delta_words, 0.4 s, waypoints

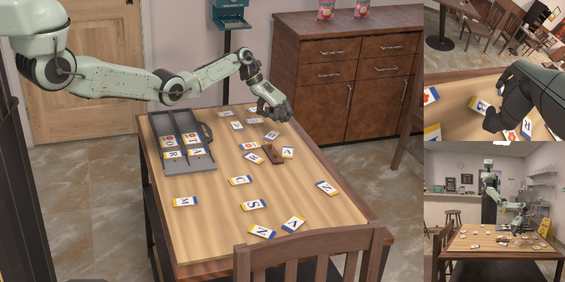R 240 852 1547, 6 100 6, 82 -2 -57, 32, tips 21 21 131, 22 91 133, 8 52 89, -14 48 79. Base. Camera 944, 1 52 85, 100 -1 0

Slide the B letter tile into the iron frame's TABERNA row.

R down 45 away 1 open 1t500500500i500500500m500500500r500500500 B500500500
